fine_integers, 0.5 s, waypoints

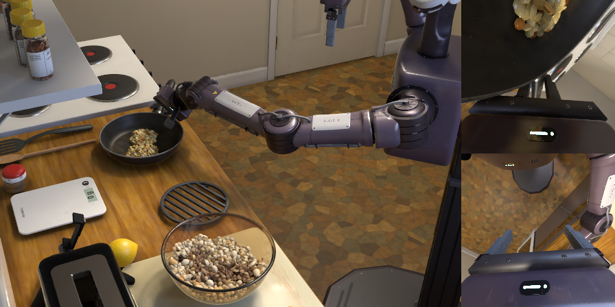R 304 42 380, 0 0 -100, 0 100 0, 110. L 832 57 42, 74 -35 -58, 66 22 72, 27. Camera 12 1594 1069, 29 -77 -57, -94 -35 0
30446,4183,38042,-18,-31398,13,11000,83239,5692,4240,15127,16070,3530,2750

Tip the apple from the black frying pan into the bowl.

30441,4209,38047,-15,-31409,11,11000,77818,5744,4133,17483,13265,1519,2210
